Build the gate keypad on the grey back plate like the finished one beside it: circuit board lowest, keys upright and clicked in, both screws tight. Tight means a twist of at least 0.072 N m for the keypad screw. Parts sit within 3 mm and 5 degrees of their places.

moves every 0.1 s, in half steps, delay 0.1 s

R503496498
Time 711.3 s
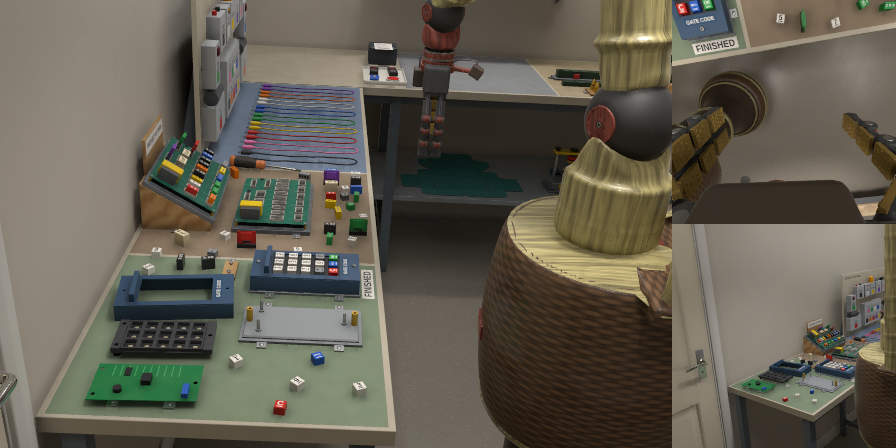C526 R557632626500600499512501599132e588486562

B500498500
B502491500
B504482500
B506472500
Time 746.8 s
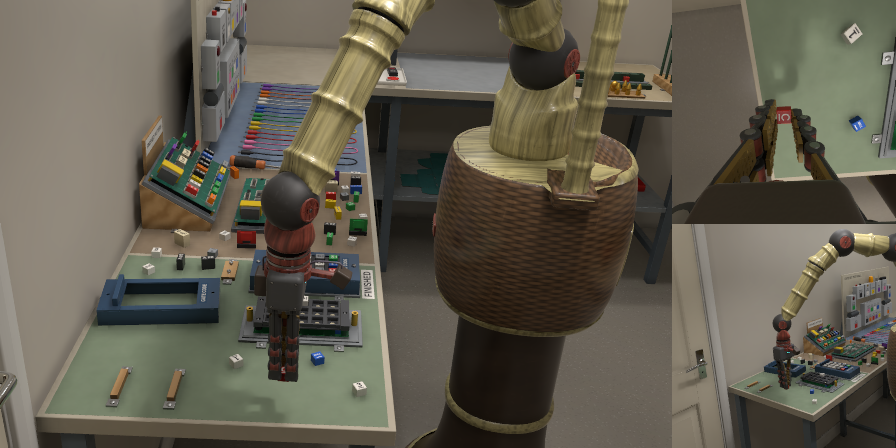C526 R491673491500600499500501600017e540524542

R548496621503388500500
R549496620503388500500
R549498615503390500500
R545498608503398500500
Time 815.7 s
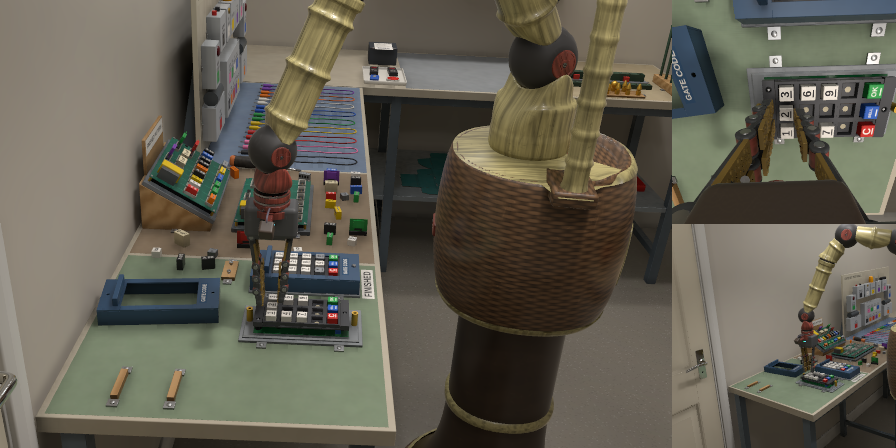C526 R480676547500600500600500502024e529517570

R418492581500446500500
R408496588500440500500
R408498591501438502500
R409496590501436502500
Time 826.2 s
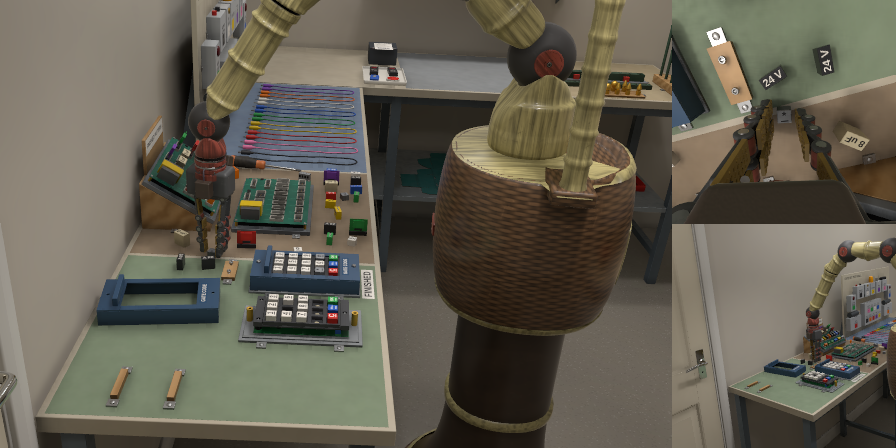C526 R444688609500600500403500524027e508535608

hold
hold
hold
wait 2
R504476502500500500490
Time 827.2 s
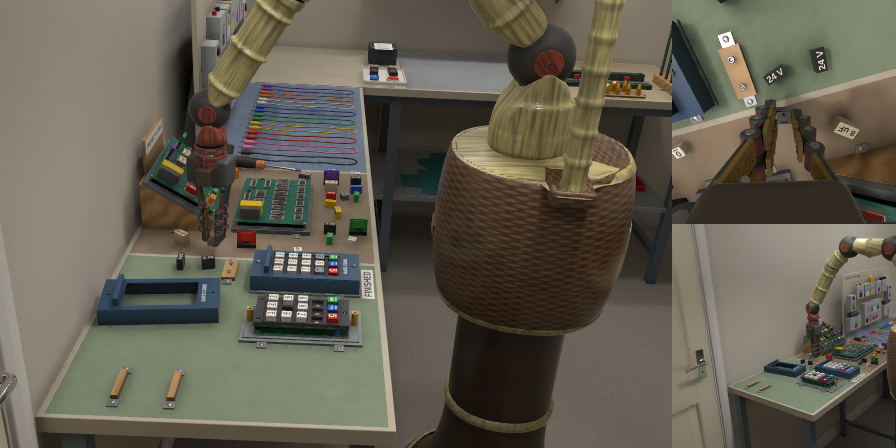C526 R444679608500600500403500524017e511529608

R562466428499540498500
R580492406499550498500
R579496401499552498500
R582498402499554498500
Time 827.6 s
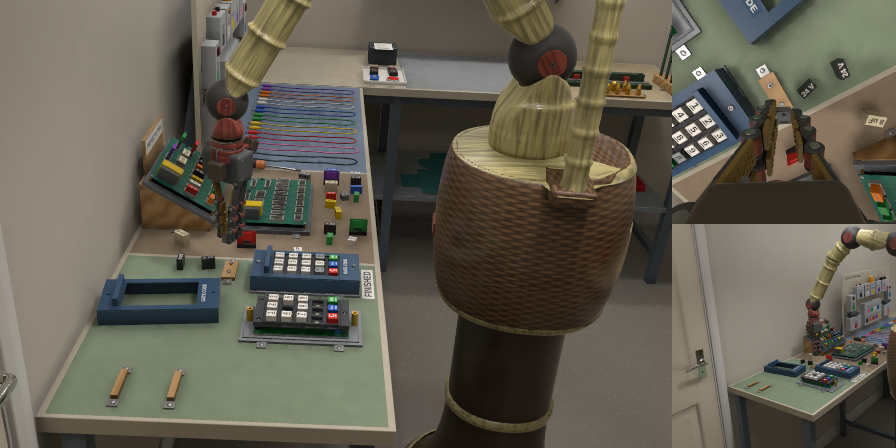C526 R456673594500600501413499550017e518519601

R580496403497554500500
R583498403497554500500
R583498403497554500500
R582498404497554500500
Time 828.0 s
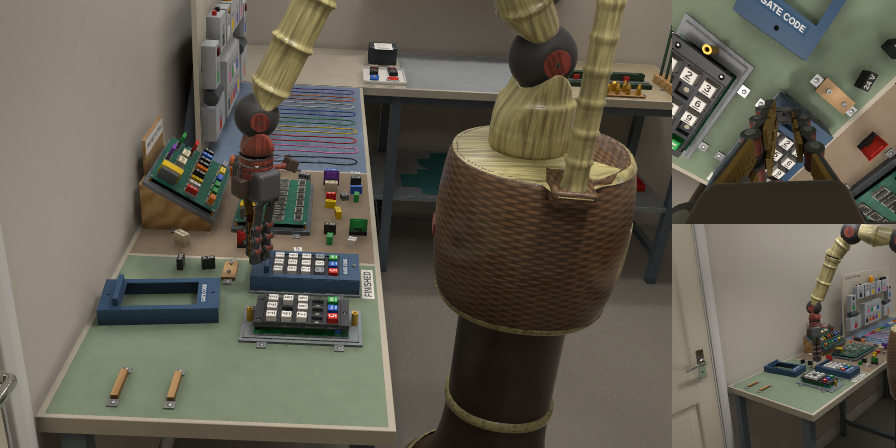C526 R472673575500600501437499578017e525514589

R580496403497554500500
R582498404497552500500
R578496407497550500500
R572498416497548500500
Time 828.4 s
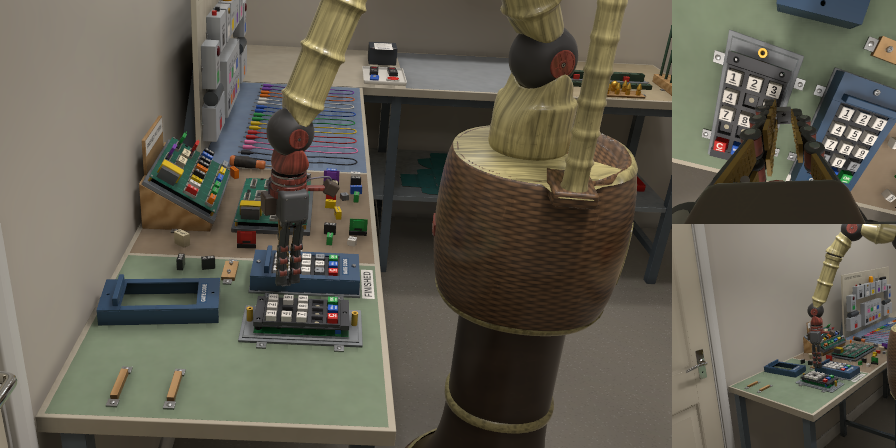C526 R488673556499600501469499595017e533511577

R562498426497542500500
R553504440498534497500
R539508452498526497500
R523516471497516500500
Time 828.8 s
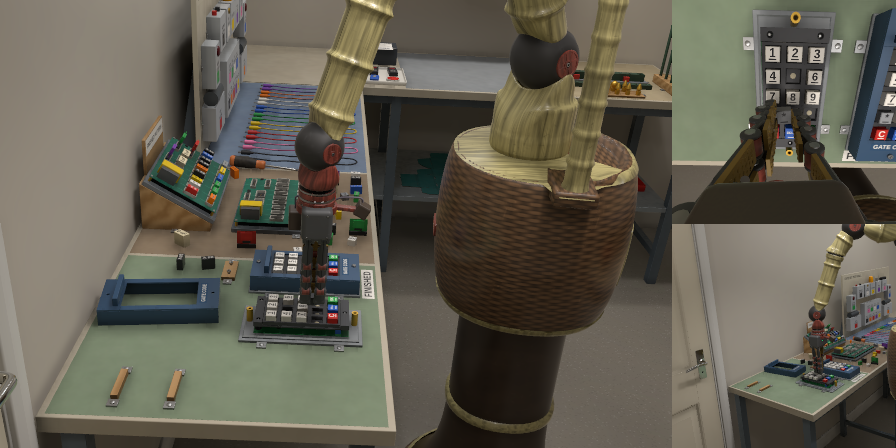C526 R500673542500600501496499600017e539510567

R511522487498508501500
R504516499
hold
hold
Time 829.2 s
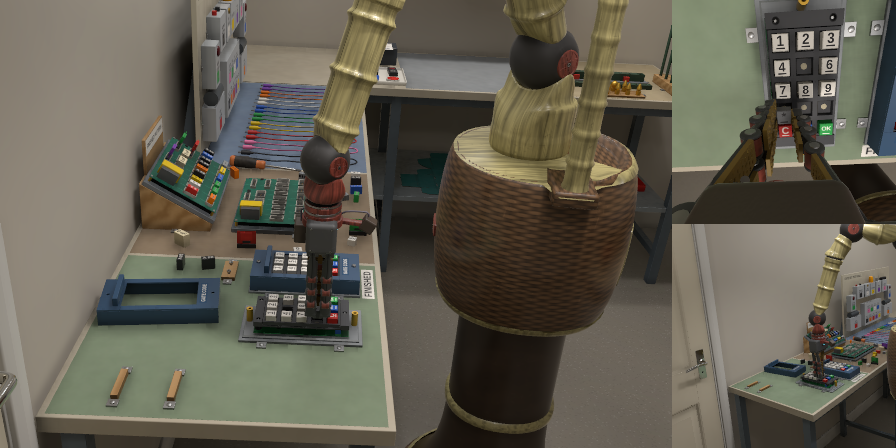C526 R502677539500600500502500600017e539513563

hold
hold
R502504503
R502510503500498500510
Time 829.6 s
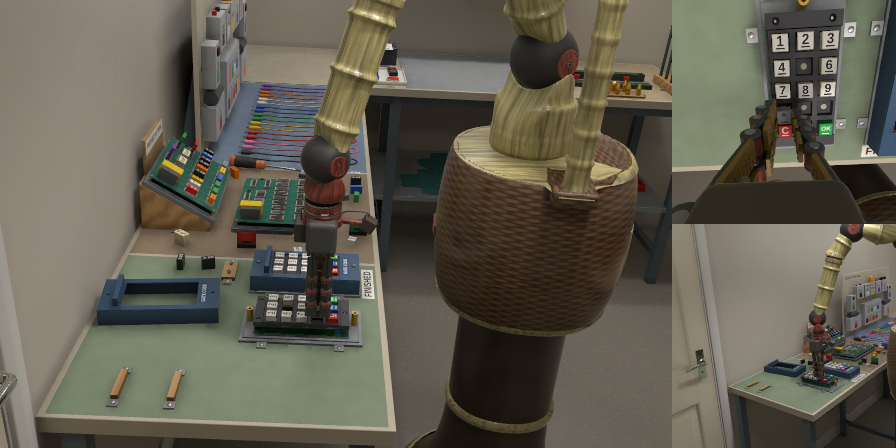C526 R502677539500600500502500600017e539513563

R502514503500498500507
R503512500
R504508502
hold
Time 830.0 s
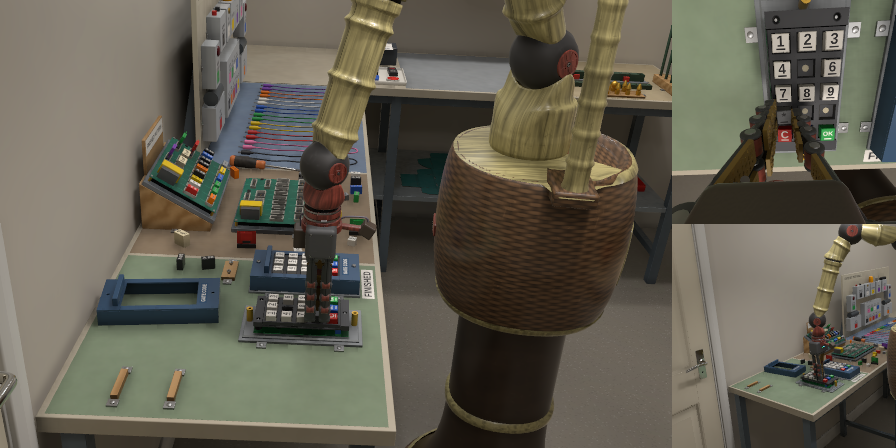C526 R502680539500600500501500600018e538515563

hold
R501496502
hold
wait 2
R502476506500500500503
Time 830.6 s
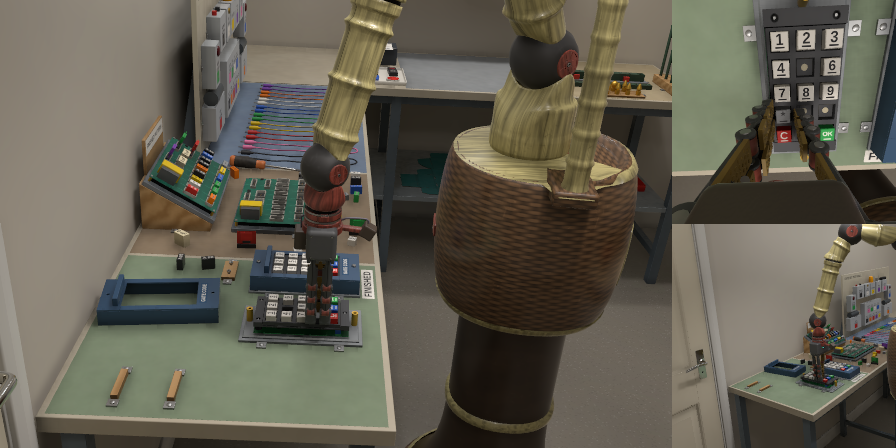C526 R502681539500600500501500600024e538515562

R499458516
R493460549500498500500
R490480586500496500500
R486492614500494500500
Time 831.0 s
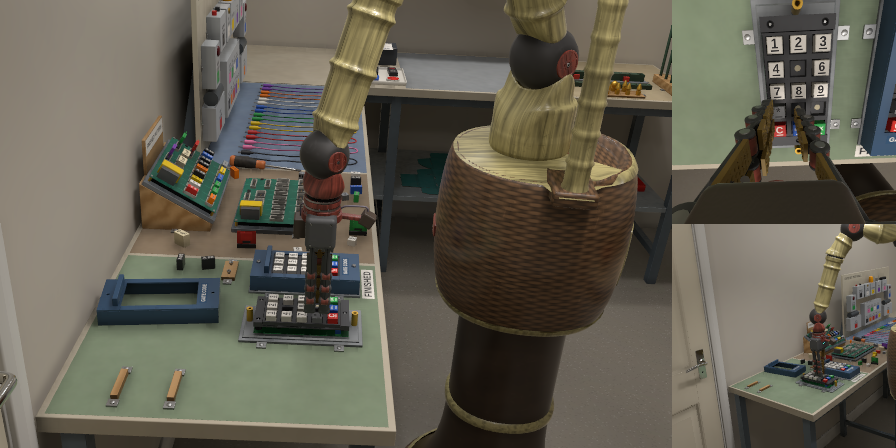C526 R502675542500600500500500600027e539511566

R483496623500494500500
R482498626500494500500
R482498626502494499500
R482496626503492500500
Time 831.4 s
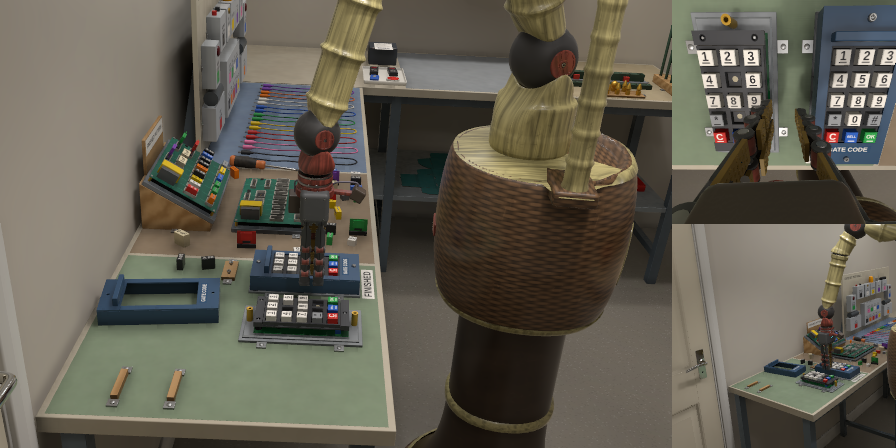C526 R498675566500600499496501600027e535509581

R485496627503492500500
R485496627503494500500
R484498622503494500500
R485498612503494500500
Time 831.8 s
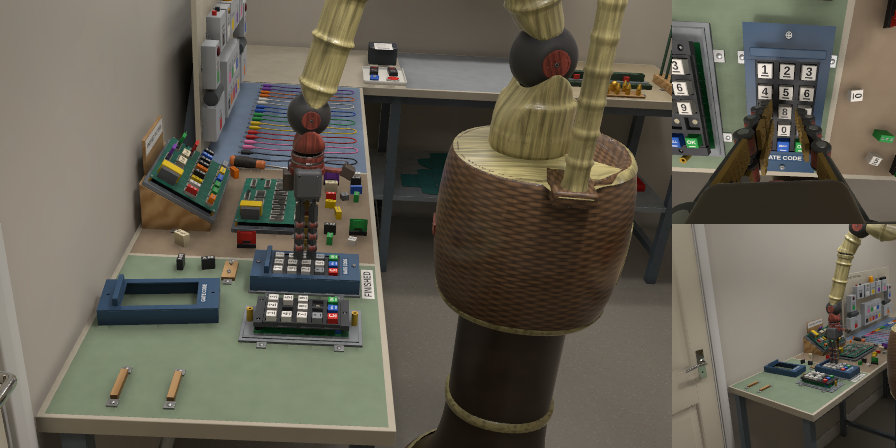C526 R494675590501600499492501600027e532508597

R487500598503494500500
R490506579
R495516558502496499500
R496524532
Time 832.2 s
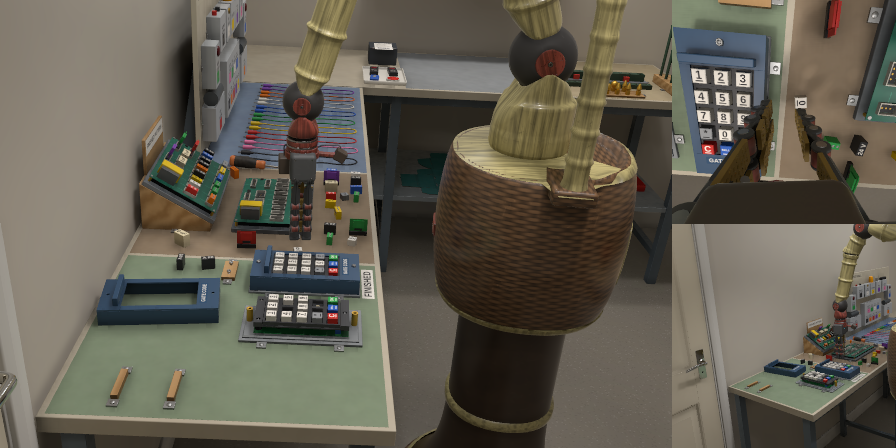C526 R490675610500600499488501599027e530509609

R498526514
R502516503501500502500
hold
hold
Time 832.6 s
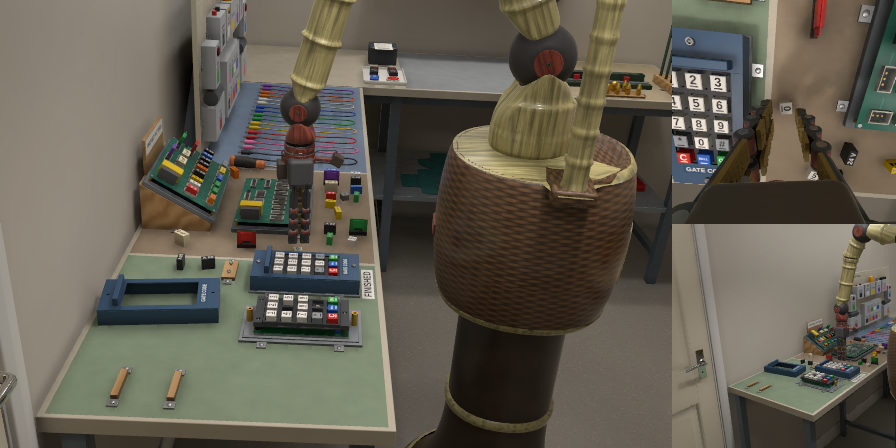C526 R490680614501600500487501599027e527513612

hold
hold
R502512503
R502524506500498500500
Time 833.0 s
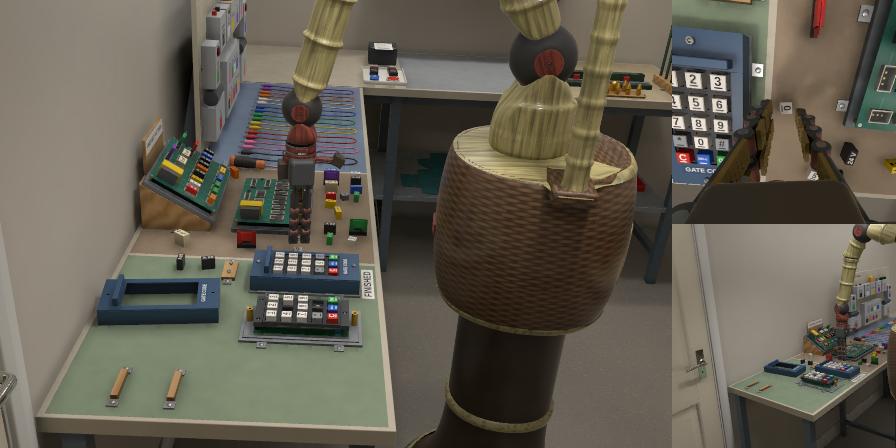C526 R490680614500600500487500599027e527513612

R505532506
R501526504501500502484
R504522502
R503514500
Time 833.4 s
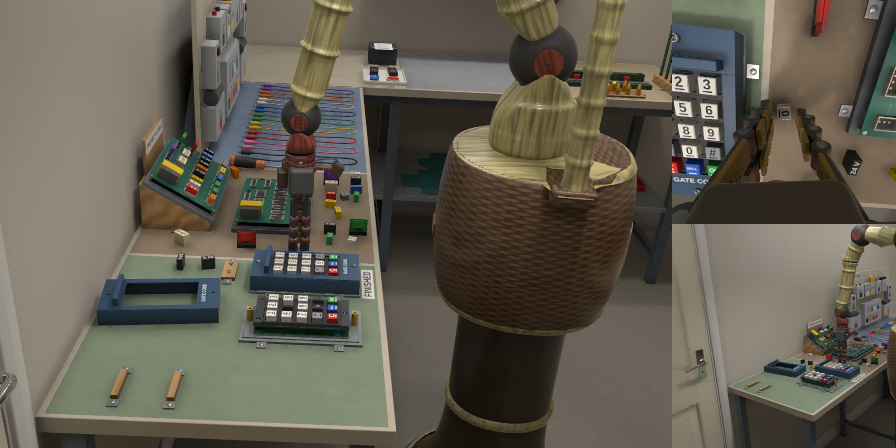C526 R490686615501600500486500599027e524518613

R504506502
Re477504506
hold
R501498502
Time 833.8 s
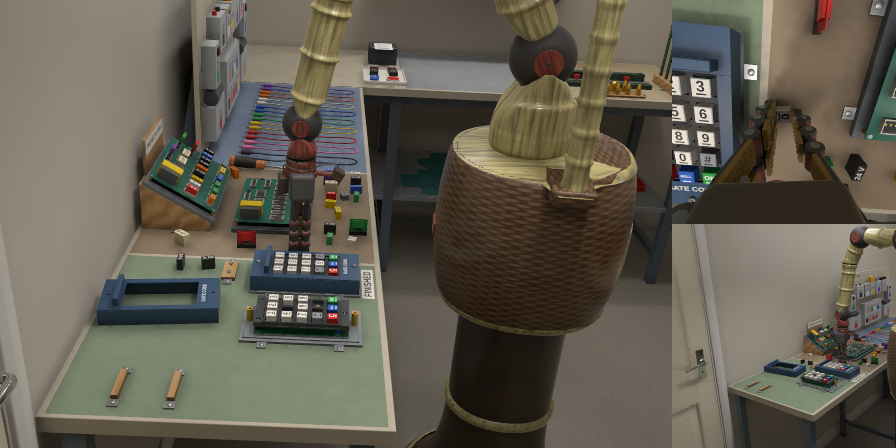C526 R490688615500600500486500599018e523519613

hold
R501498502500498500490
hold
hold
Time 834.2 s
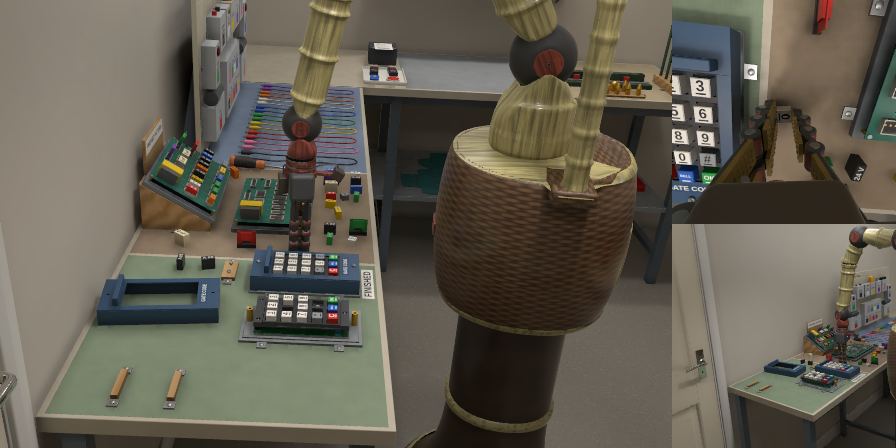C526 R490688615500600500486500599017e522519613

R503476500
R503450500
R501422494498496501500
R508416480499488498500
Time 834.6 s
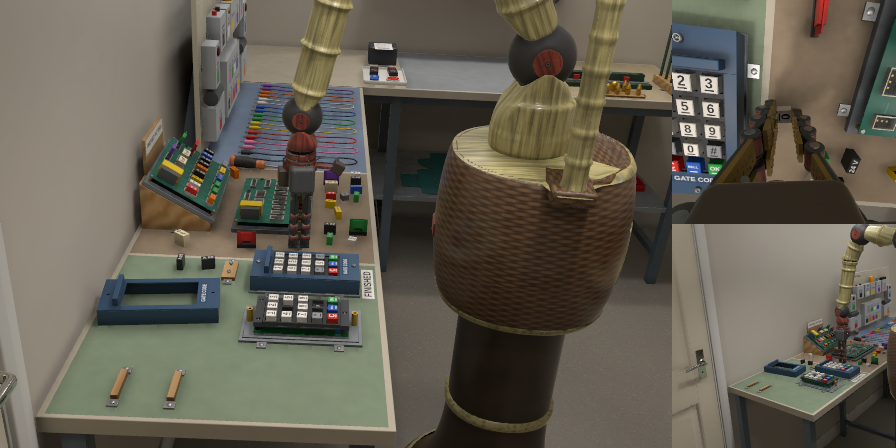C526 R490682615500600500485500599017e524516613

R511438440500466500500
R519470400500442497500
R522494373500426497500
R520498367499424498500
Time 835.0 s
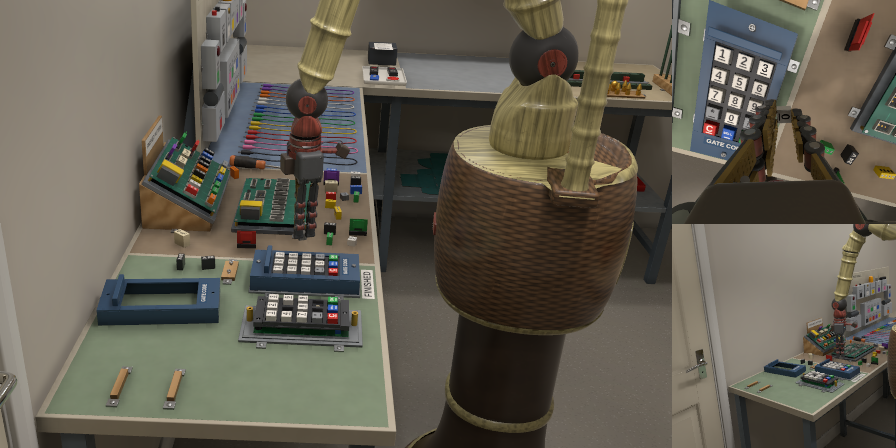C526 R493672601500600501459499591017e531506605

R523498368497424500500
R525498371497422500500
R525498374497422500500
R523498375497424500500
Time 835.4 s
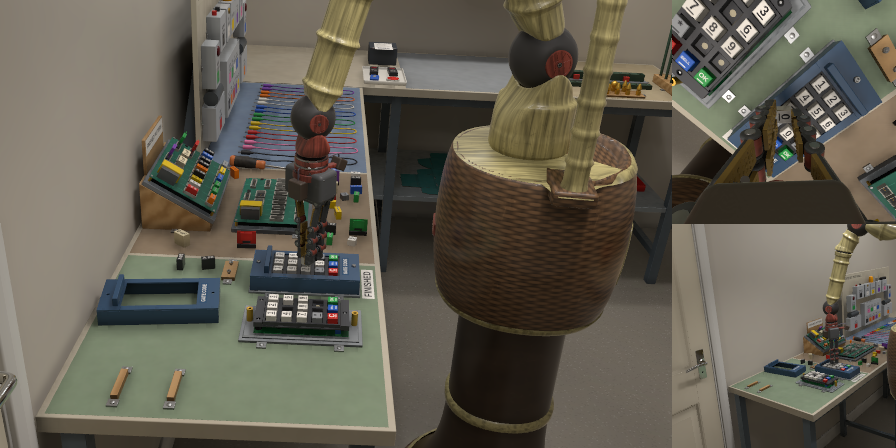C526 R497672575500600501418499558017e534506588

R522498383497432500500
R520498397497438500500
R515502415497450500500
R512508435497460500500
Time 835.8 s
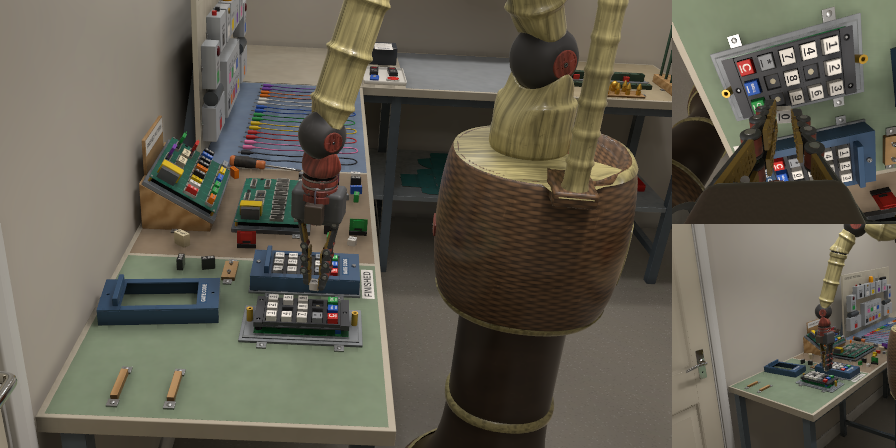C526 R501672553500600501401500516017e538507574

R510518463497476500500
R506522484497488500500
R503516498
hold
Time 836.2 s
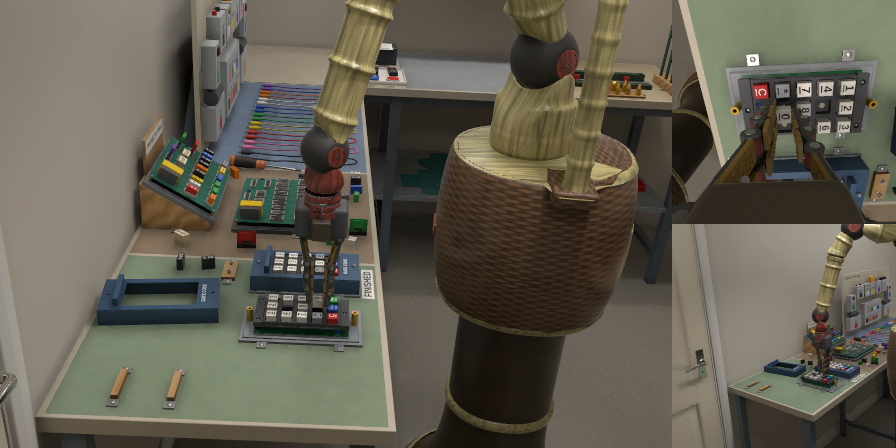C526 R502676546501600500400501501017e538510568

R501498502
hold
hold
R501500502
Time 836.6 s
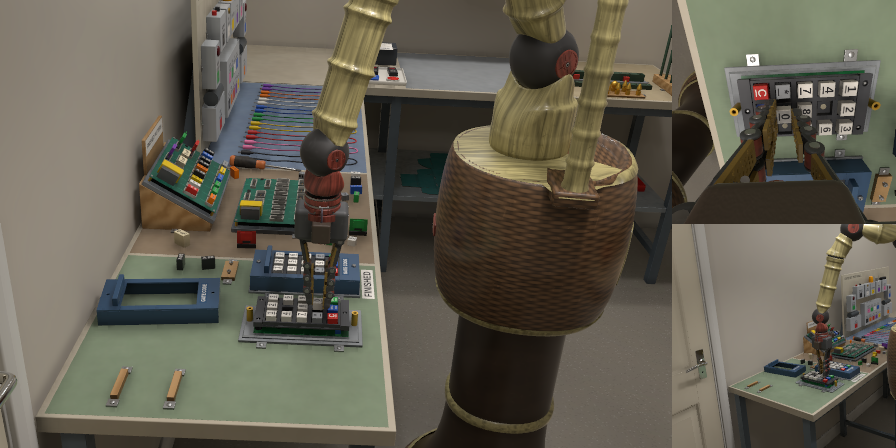C526 R502677546501600500400501501017e538511567

R502506503500500500510
R502508503500502500507
R501506502
R501502502
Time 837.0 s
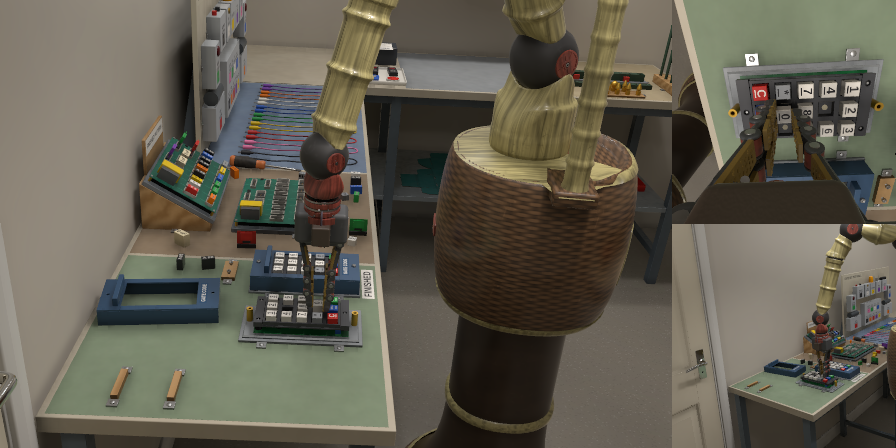C526 R502679546501600500400501502017e537512567

hold
Re490500490
hold
hold
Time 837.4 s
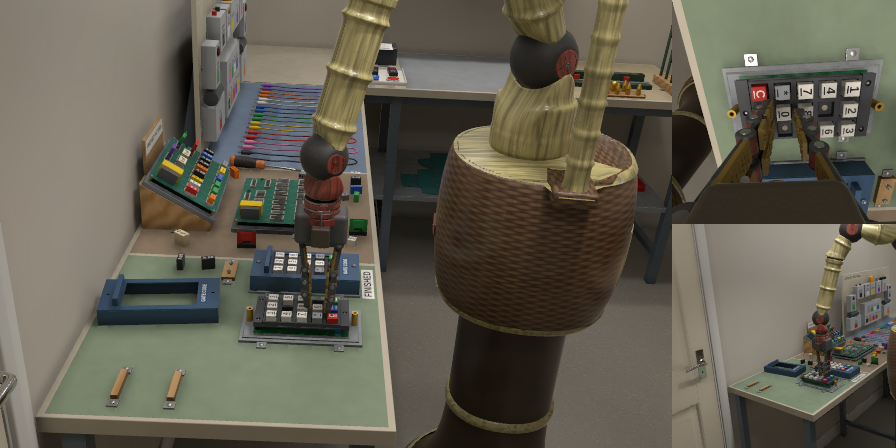C526 R502679546500600500400500502024e536513567

hold
hold
R504480509500500500503
R508468521
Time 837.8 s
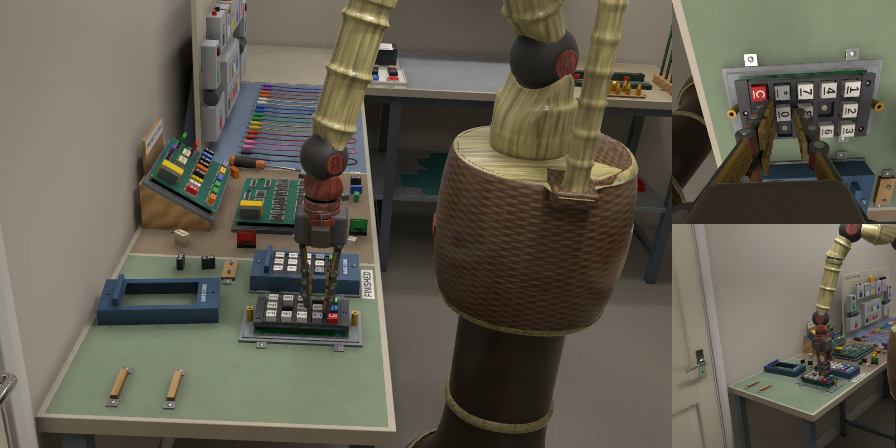C526 R502679546501600500400501502024e536513566

R512470551500504500500
R520486582500508500500
R525496607500510500500
R528496618500512500500
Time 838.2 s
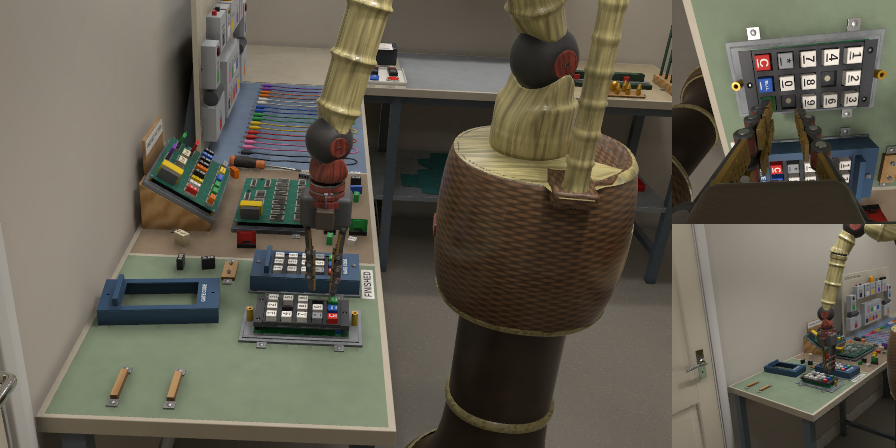C526 R505675557501600500400501505027e538508573

R530496621501512502500
R529498619501512502500
R529498619503510500500
R528498621502512499500
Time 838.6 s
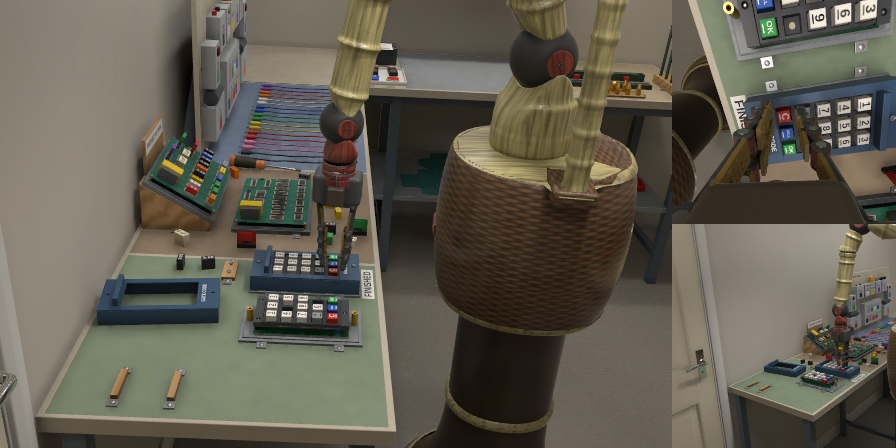C526 R510675581500600499401500513027e537505587

R529496622502512499500
R529498622502512499500
R529496619503512500500
R529498615503510500500
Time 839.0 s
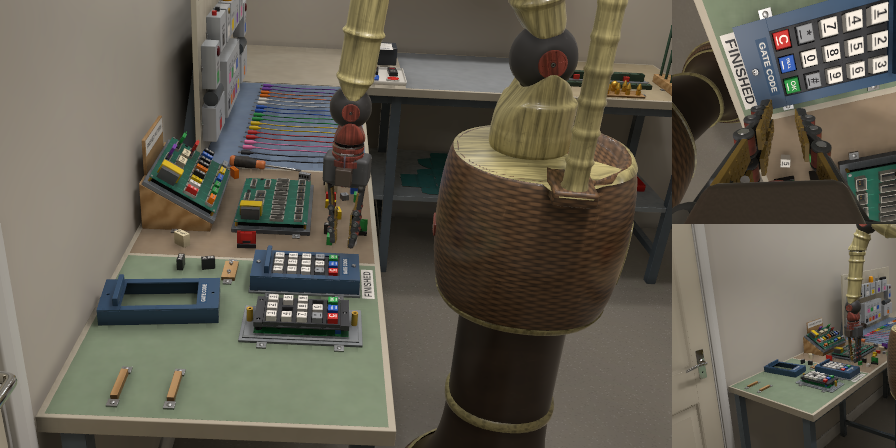C526 R515675605501600499402501521027e537503604

R524498606501510502500
R521500591500508500500
R515506573502506499500
R511516553503504500500
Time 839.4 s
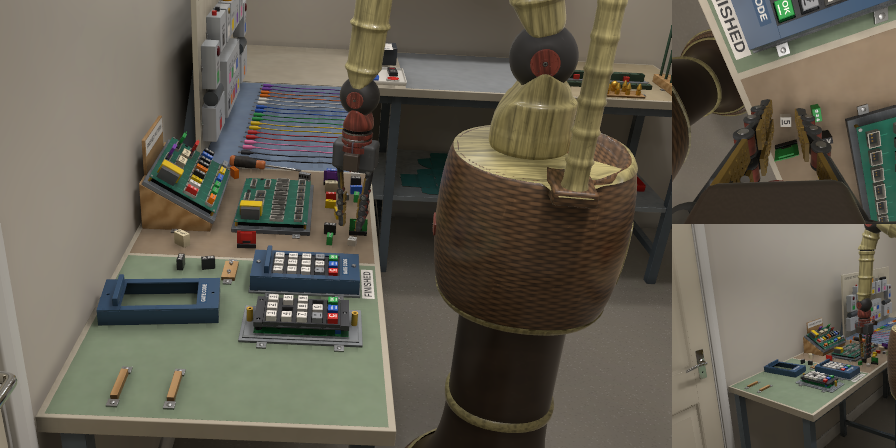C526 R519675625500600499404500527027e538503620

R509526530
R503526510
R501514502
R500502500
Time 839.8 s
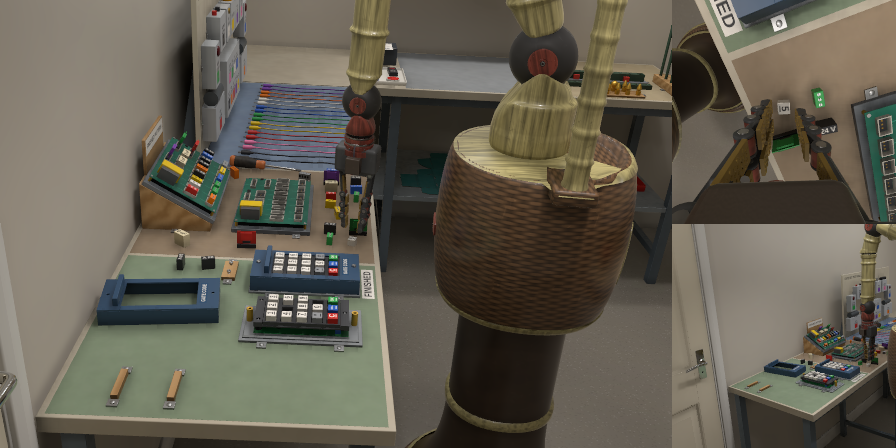C526 R520680630500600500404500529027e536507626

R501496502500502500500
hold
hold
hold
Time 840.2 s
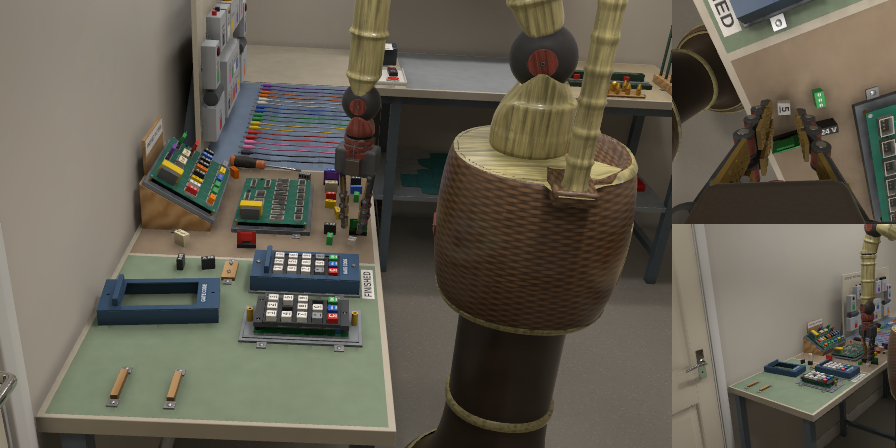C526 R520680630500600500404500530027e535508626

R501510502
R502522503500498500500
R504530502
R504528502500500500484
R503522500
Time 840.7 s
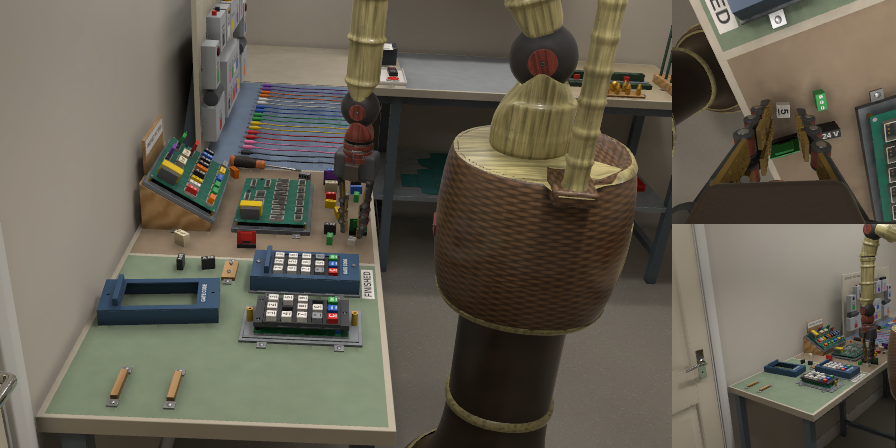C526 R520684630501600500404501529027e533512627

R503516500
hold
R503500500
hold
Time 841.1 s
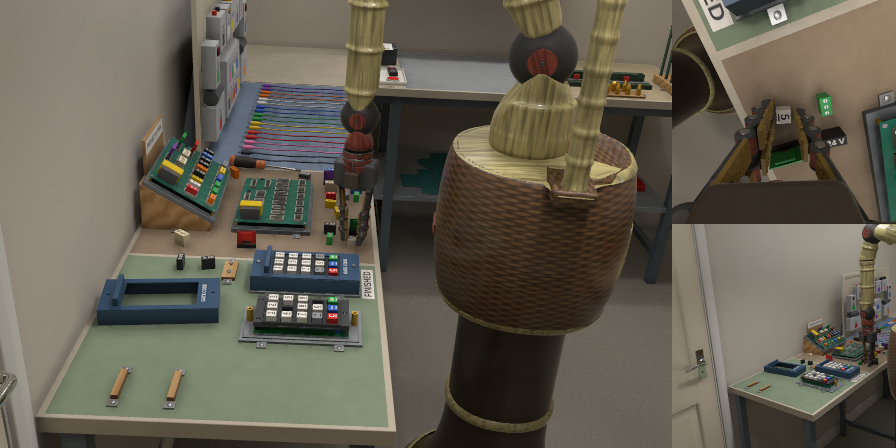C526 R520688630501600500404501529023e532515627

hold
hold
hold
R501498502500500500490
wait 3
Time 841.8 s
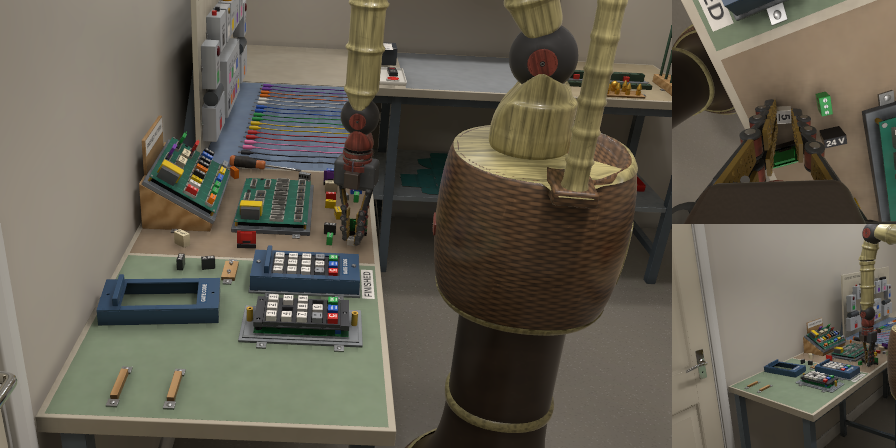C526 R520688631501600500404501529017e532515627

hold
R502498499
hold
R503500498
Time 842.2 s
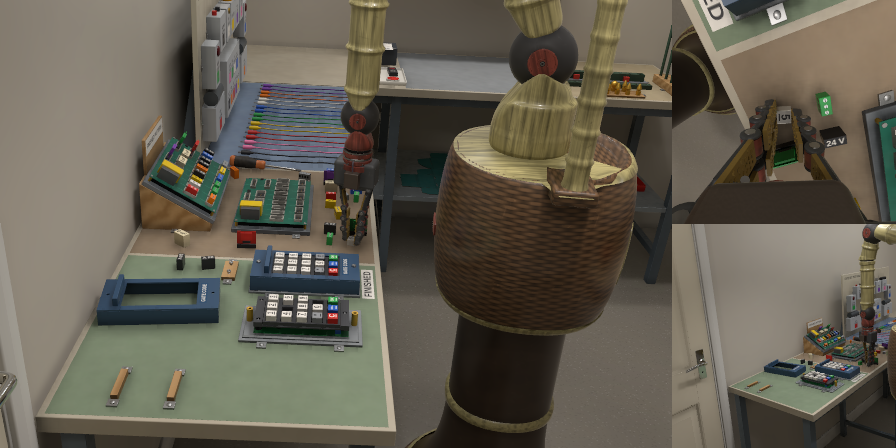C526 R520688630501600500404501529017e532515627

hold
hold
R503478500
R503456500
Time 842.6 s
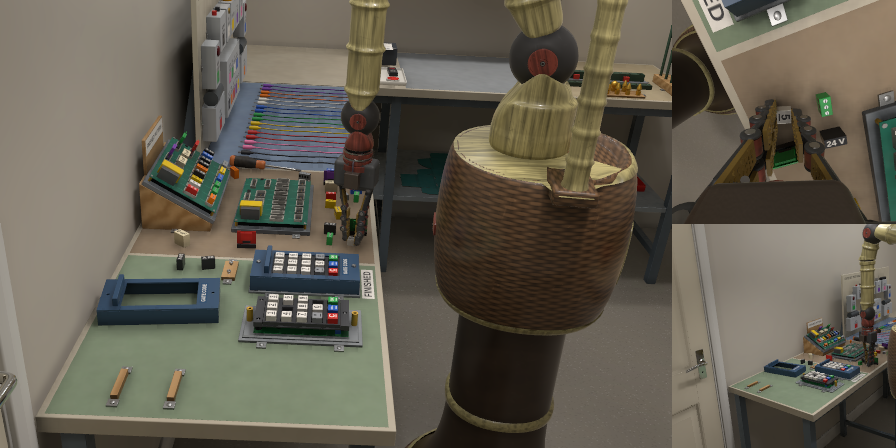C526 R520688630501600500404501529017e532515627

R498426497
R498418484500498500500
R481436450500494500500
R470468413500492500500
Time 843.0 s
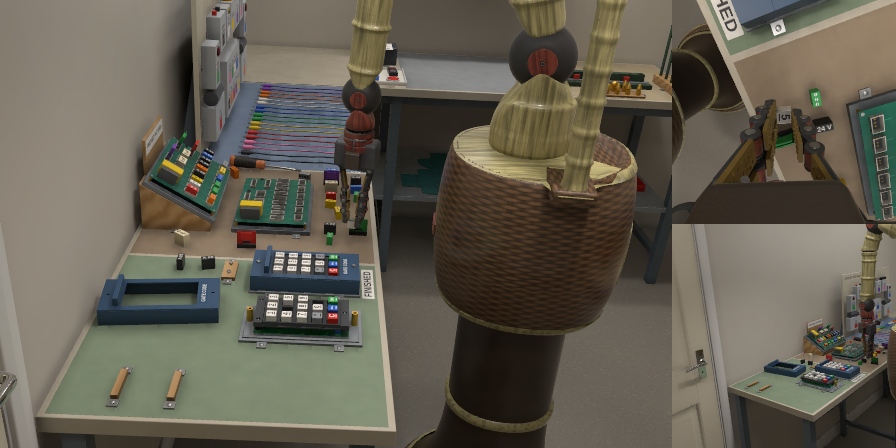C526 R519675628500600500404500528017e539505624

R458490387499490498500
R452496379497488500500
R454498378497488500500
R458498380498488501500
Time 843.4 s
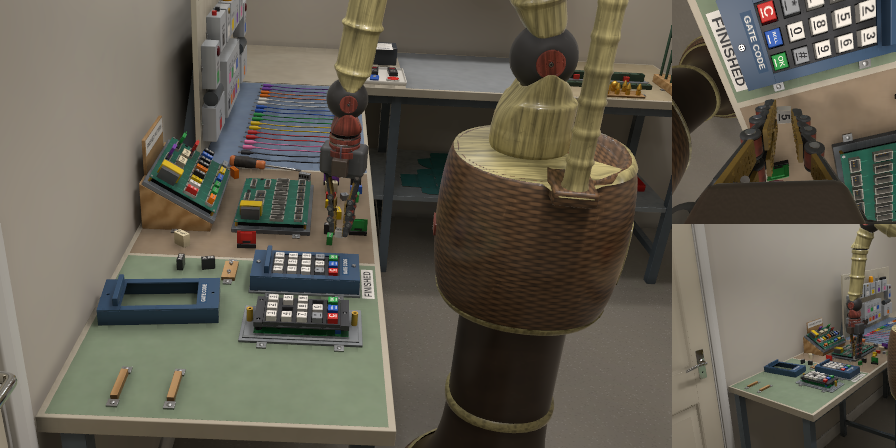C526 R511673607501600501402500521017e538502609

R459498382498488501500
R458498383496488501500
R455498382496490501500
R455498382497490500500
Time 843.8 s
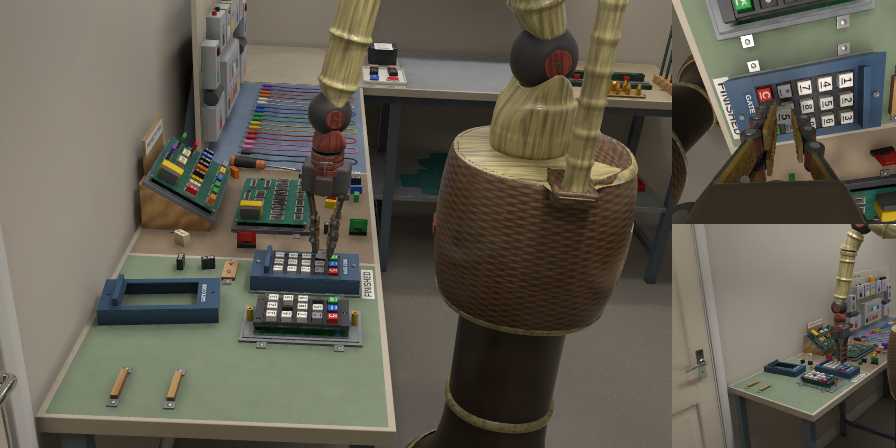C526 R503673583500600501401500513017e536504593

R456496384498488501500
R458496387498488501500
R462496396498490501500
R467498410497492500500
